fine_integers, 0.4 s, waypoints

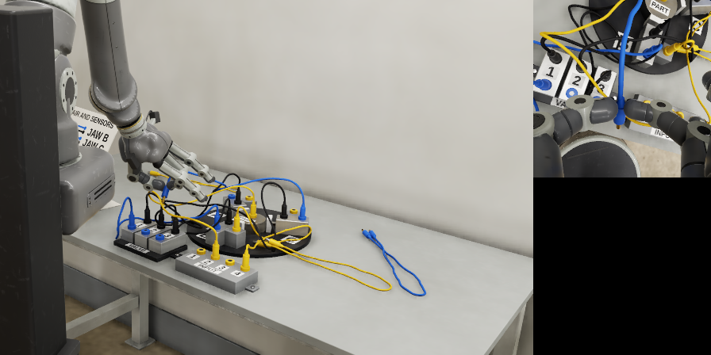R 529 -82 173, 44 -30 -85, -22 -95 22, 5, tips 0 -17 158, 30 94 177, 0 12 161, -30 95 177. Base. Camera -812 -457 636, 95 10 -30, 13 -99 6
52854,-8232,17274,27748,-2308,6943,508,0,-1664,15844,3034,9448,17663,0,1174,16097,-3034,9465,17663,0,0,0

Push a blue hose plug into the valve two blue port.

54229,-3217,15274,25967,-2222,11120,0,0,105,14732,3034,9444,17667,0,-1640,14085,-3034,9422,17662,1,0,3
